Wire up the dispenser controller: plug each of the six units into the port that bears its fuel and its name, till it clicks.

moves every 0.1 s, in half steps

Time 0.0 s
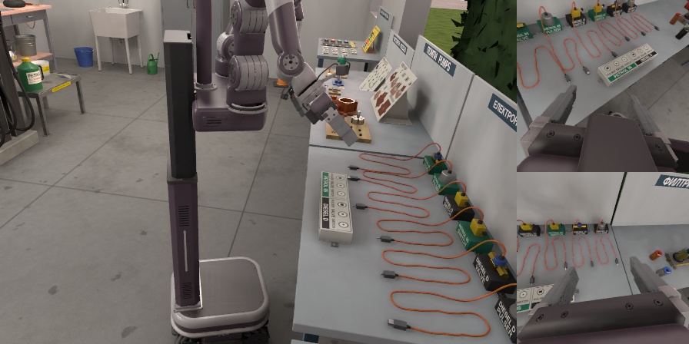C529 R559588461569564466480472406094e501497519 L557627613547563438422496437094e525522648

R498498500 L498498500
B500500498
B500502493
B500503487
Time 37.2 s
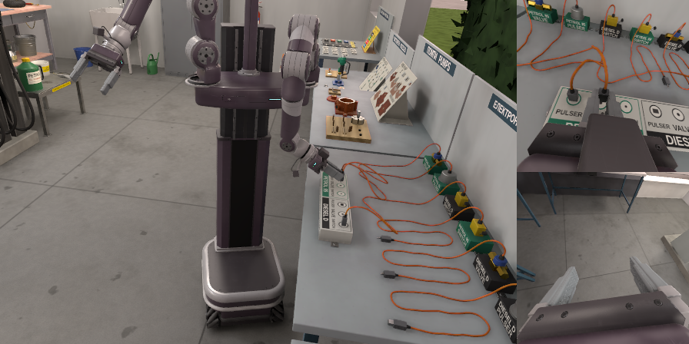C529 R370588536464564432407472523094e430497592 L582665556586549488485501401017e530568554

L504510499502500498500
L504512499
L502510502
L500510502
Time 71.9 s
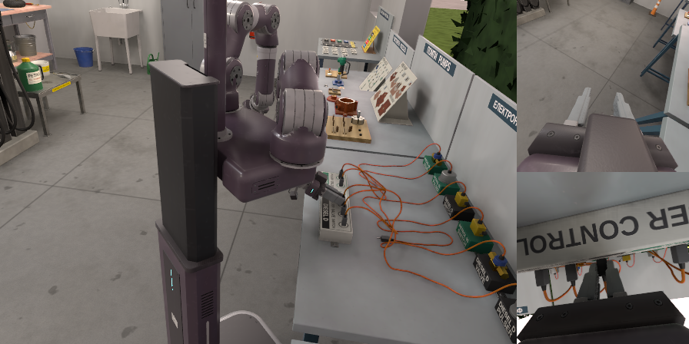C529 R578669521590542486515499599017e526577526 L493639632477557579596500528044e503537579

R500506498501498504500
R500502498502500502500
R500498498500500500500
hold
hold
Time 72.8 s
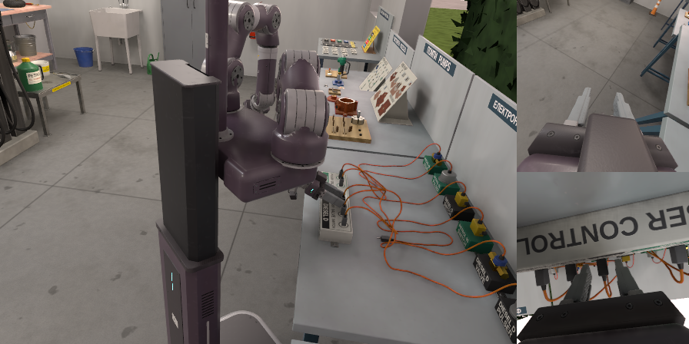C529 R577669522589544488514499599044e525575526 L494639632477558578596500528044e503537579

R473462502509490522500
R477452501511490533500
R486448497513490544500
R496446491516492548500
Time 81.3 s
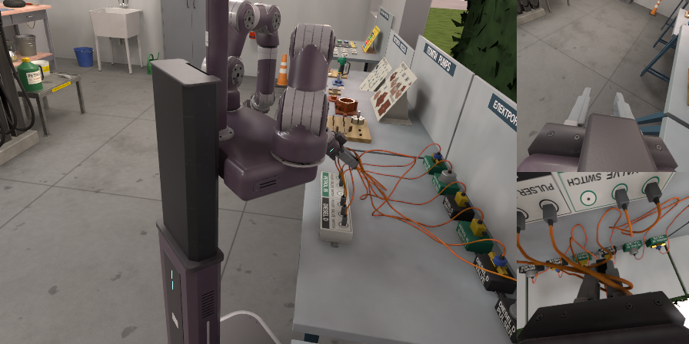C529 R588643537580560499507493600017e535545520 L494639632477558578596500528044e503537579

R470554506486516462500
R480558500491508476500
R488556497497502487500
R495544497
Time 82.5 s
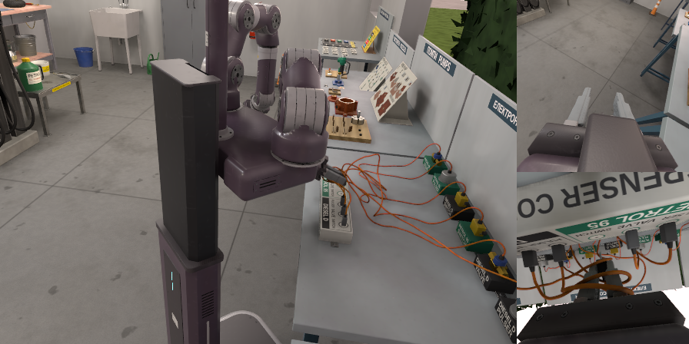C529 R582660539592537485516500599017e527573527 L494639632477558578596500528044e503537579

hold
R498500498
hold
hold
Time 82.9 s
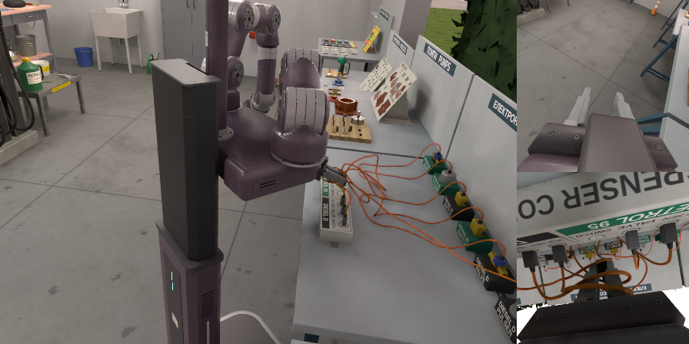C529 R582660539592537485516500599017e527573527 L494639632477558578596500528044e503537579

hold
hold
hold
R500506498500498500500
R501514496500496500500
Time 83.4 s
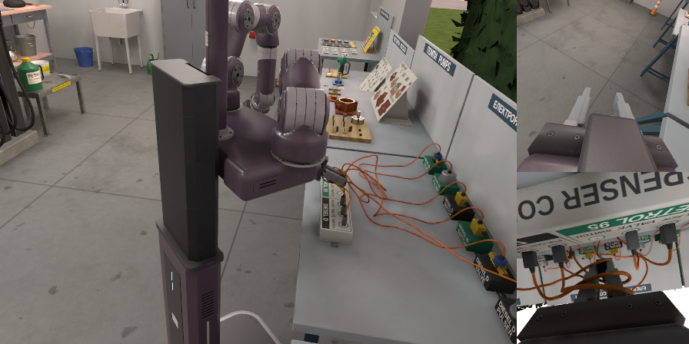C529 R582661539592537486516500599017e527574527 L494639632477558578596500528044e503537579

R499516496500496498500
R499516496500496498500
R500514498
R500514498
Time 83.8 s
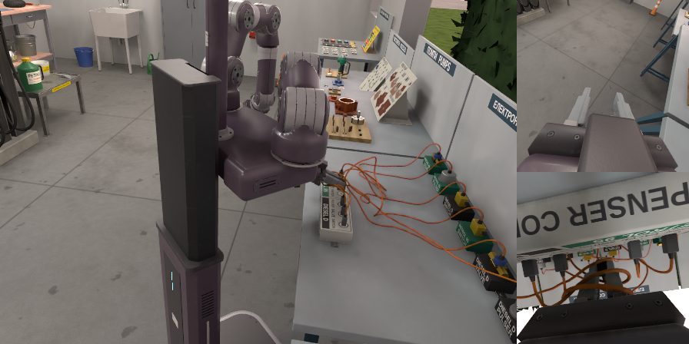C529 R582664539592536488513500599017e527578527 L494639632477558578596500528044e503537579

R498510498
R498508498
R498508498
R500512498
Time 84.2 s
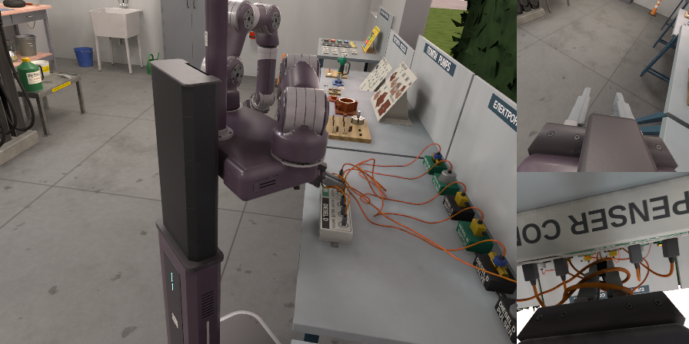C529 R582666539593535488513500599017e527580527 L494639632477557579596500528044e503537579

R500512498
hold
hold
R500502498
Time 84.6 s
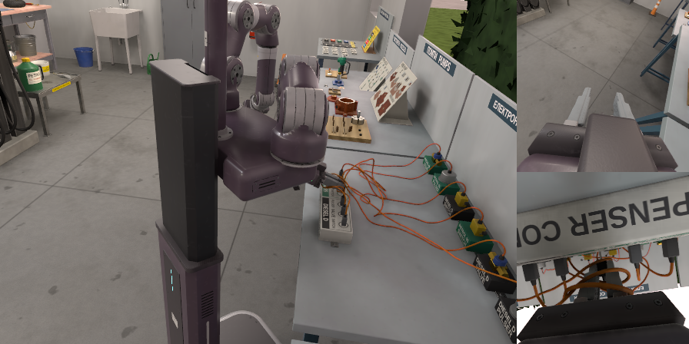C529 R582666539593534488513500599017e527581527 L493639632477557579596500528044e503537579

R500494498
R500484498
R498474498
R499474496
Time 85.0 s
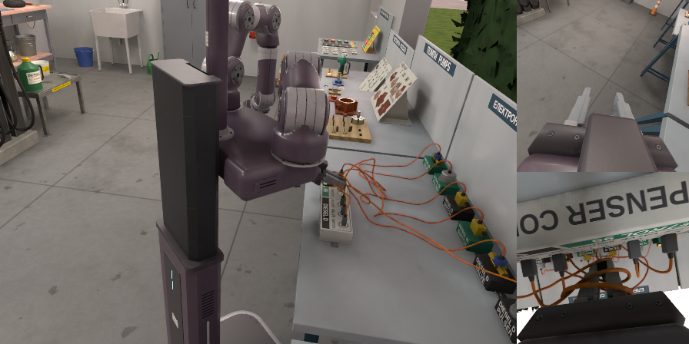C529 R582663539592537488513500599017e527576527 L494639632477558578596500528044e503537579

R499480496
R500488498
R500494498
hold
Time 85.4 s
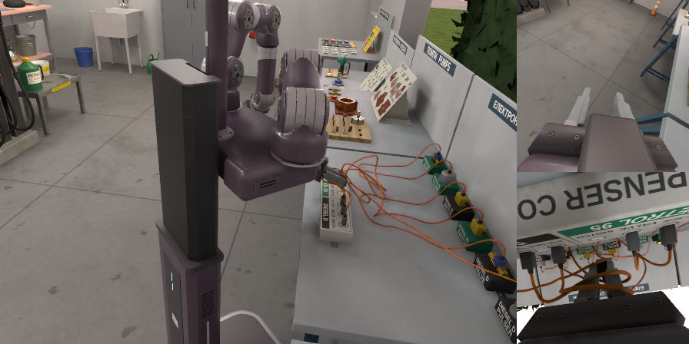C529 R582661539592536488513500599017e527574527 L494639632477558578596500528044e503537579

hold
hold
hold
hold
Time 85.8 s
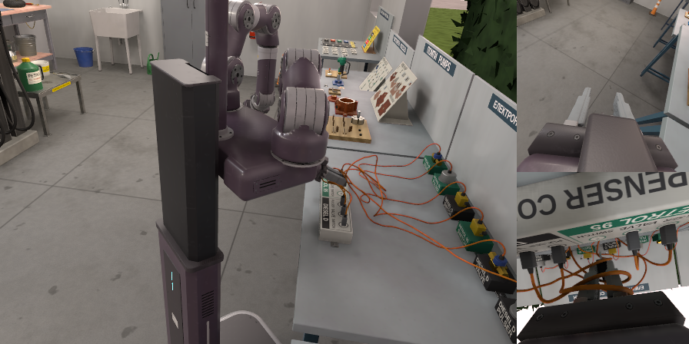C529 R582661539592536488513500599017e527574527 L494639632477558578596500528044e503537579

hold
hold
R496512499502502500500
R494522499502504500500
R497520497
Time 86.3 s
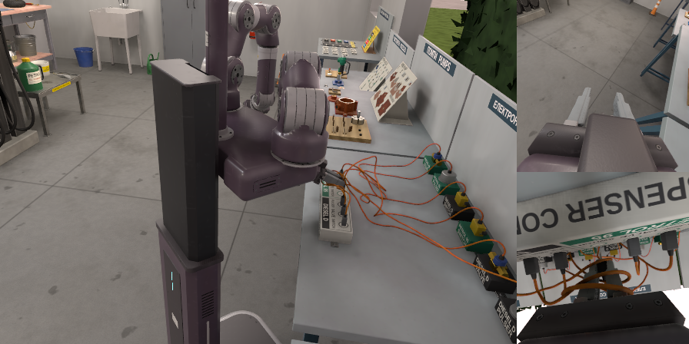C529 R581664539592536486515499599017e527577527 L494639632477558578596500528044e503537579

R498516498
R498512498
R498510498
R498508498
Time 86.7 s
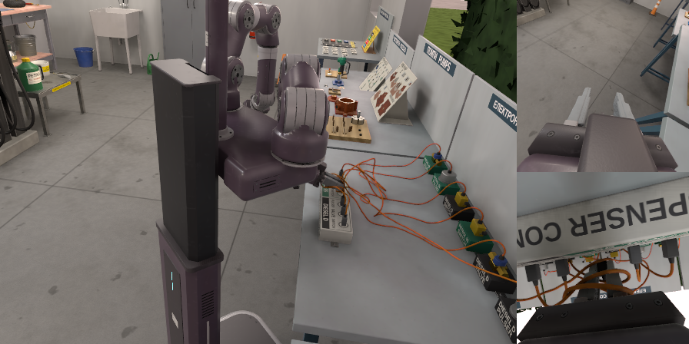C529 R581667539592537486515499599017e527580527 L494639632477558578596500528044e503537579

R500506498
R500504498
hold
hold
R500510498501500504500
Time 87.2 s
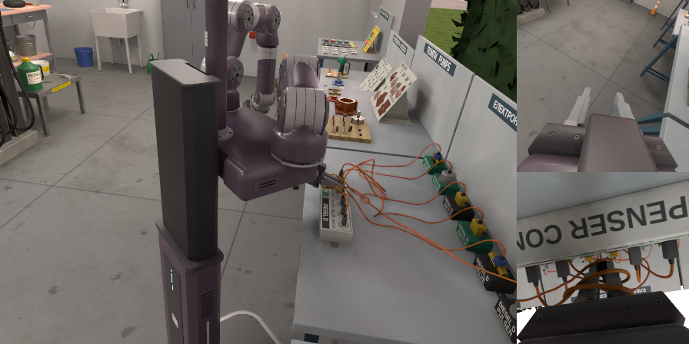C529 R581667539592536486515499599017e527581527 L494639632477557579596500528044e503537579

R500518498
R502524498501500506500
R502526498502498509500
R502530498502498511500
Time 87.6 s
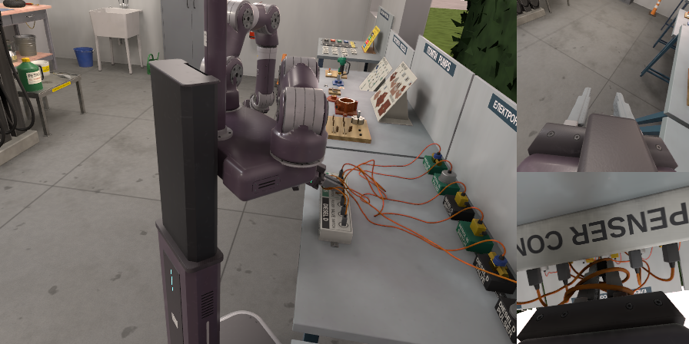C529 R581669539592536487515499599017e527582527 L493639632477557579596500528044e503537579

R502532498
R504530499
hold
hold
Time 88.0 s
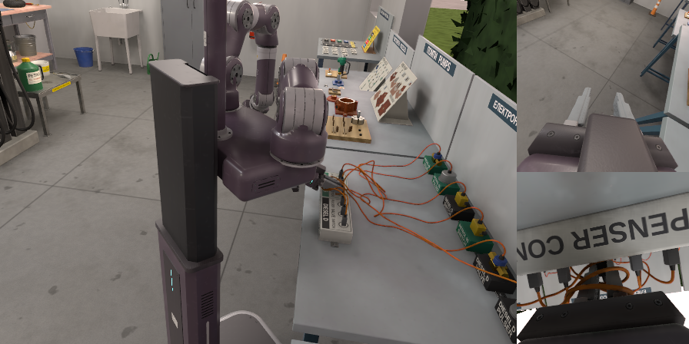C529 R581670539592536486515499599017e527584527 L493639632477557579596500528044e503537579

hold
R502514498502498509500
R500506498501498504500
R500500498
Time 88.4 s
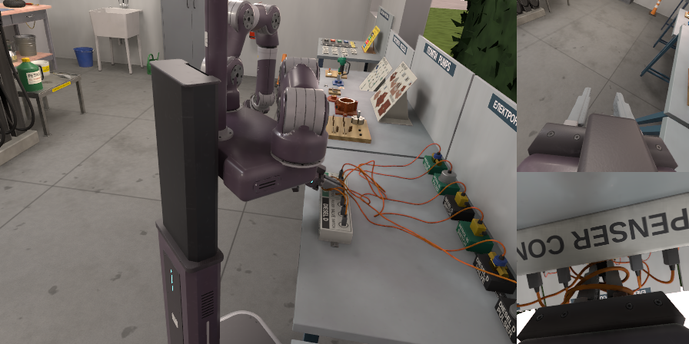C529 R581670539592537487514499599017e527583527 L494639632477558578596500528044e503537579

R500496498500500502500
hold
hold
R498498498500500498510
hold
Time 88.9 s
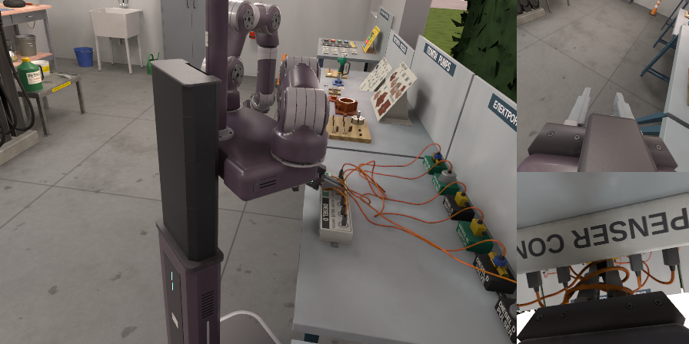C529 R581670539592537487514500599022e527582527 L494639632477558578596500528044e503537579

R492496498
R484494499
R476490499
R469486500
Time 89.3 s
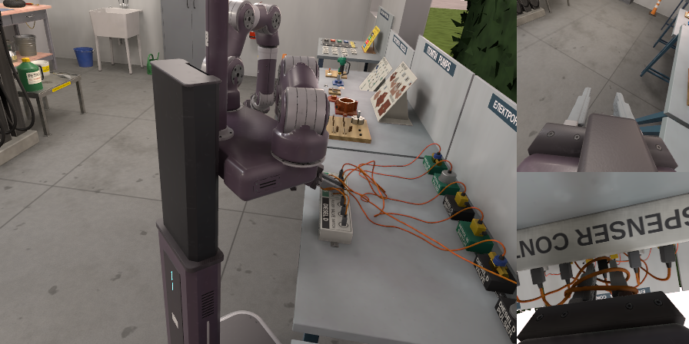C529 R578668539592537487514500599026e524581527 L494639632477557578596500528044e503537579

R469486502
R471488500
R482492500
hold
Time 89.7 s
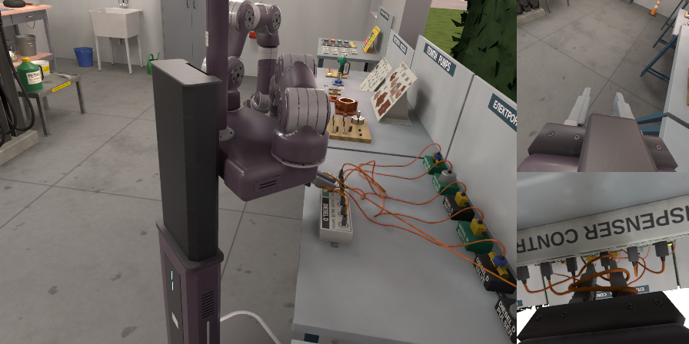C529 R574666539592537487514500599026e521579527 L494639632477557579596500528044e503537579

hold
hold
R494490491503506503500
R496484479505510507500
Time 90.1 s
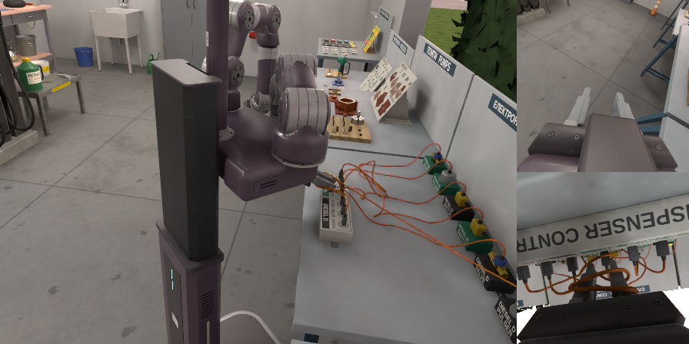C529 R574666538592537487514500599026e521578527 L494639632477557579596500528044e503537579

R496482471506514511500
R497482467507518516500
R499480465506520518500
R499480467508520518500
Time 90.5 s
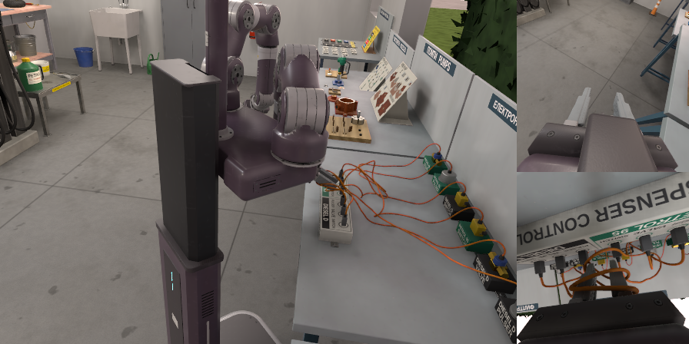C529 R573662532585548478526497596026e524568526 L494639632477558578596500528044e503537579

R497478469508522518500
R496476471508522518500
R495476474508520518500
R492474478506520518500
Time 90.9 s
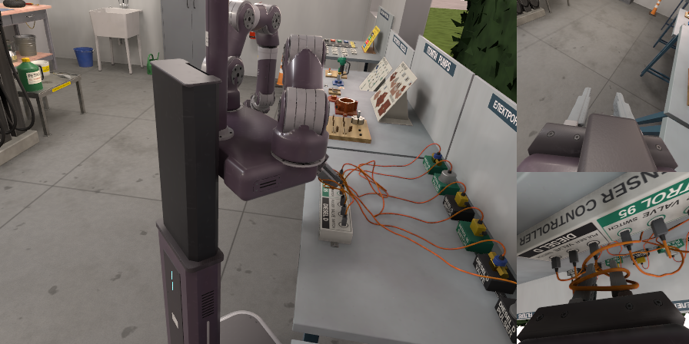C529 R573658527575560471539495592026e529556524 L494639632477557578596500528044e503537579

R491470478506520520500
R490468481508520520500
R489468485508522518500
R490466488506520518500
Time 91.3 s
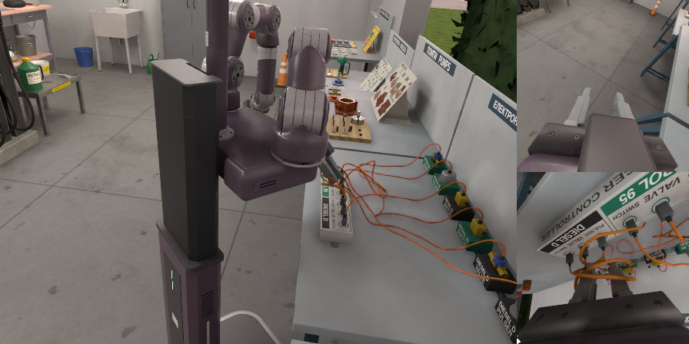C529 R571652523561572466553496585026e534544521 L494639632477558578596500528044e503537579

R492462490505516515500
R497458493502512511500
R498460498501506504500
R500466500
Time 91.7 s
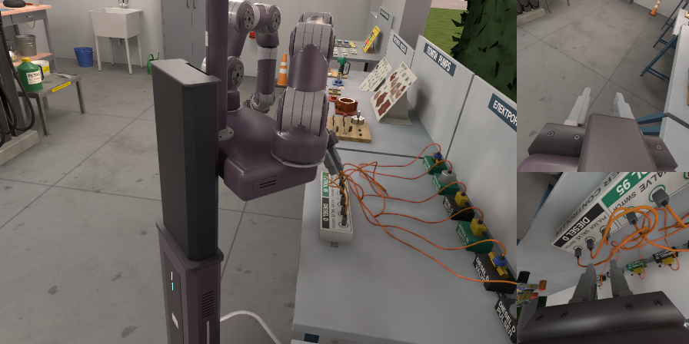C529 R570644522549578462562499578027e536534517 L494639632477558578596500528044e503537579

R500478498
hold
hold
hold
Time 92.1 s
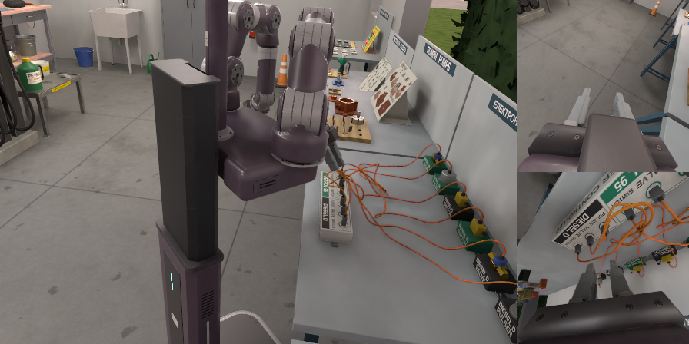C529 R570640522549578462562499578027e536532516 L494639632477558578596500528044e503537579

hold
hold
R501500496
hold
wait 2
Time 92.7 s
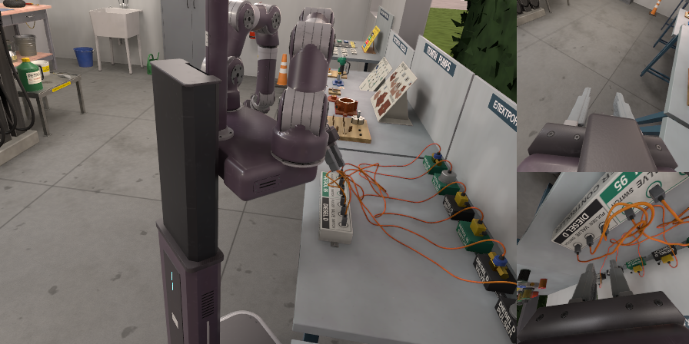C529 R570640522549578462562499578027e536532516 L494639632477558578596500528044e503537579

R493498505498494498540
R485498511497486493540
R487498512494478489540
R490498510493472484531
